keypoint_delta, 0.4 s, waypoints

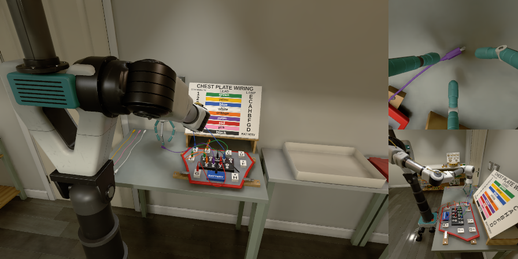R -169 649 1100, -3 100 2, 9 -2 100, 52, tips 0 -28 199, 36 21 199, -24 14 199. Base. Camera 1549, 1 46 89, 100 -2 0

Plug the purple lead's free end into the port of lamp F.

R505518491498499505501500496t500503501i501500500m503498501 B500500500
